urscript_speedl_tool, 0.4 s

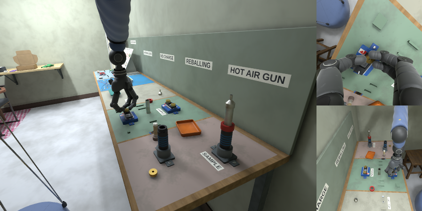R -189 341 763, 0 100 0, 60 0 80, 9, tips 0 -19 158, 15 7 158, -15 19 162. Base. Camera 383, -2 39 92, 100 6 0

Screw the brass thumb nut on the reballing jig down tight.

speedl(in_tool([0.000, 0.000, 0.000, 0.00, 0.00, 0.00]), a=5)
rq_move(234)
set_thumb([0.000, -0.039, 0.020])
set_index([0.000, 0.011, 0.007])
set_middle([0.000, 0.056, 0.031])
set_base([0.000, 0.000, 0.000])
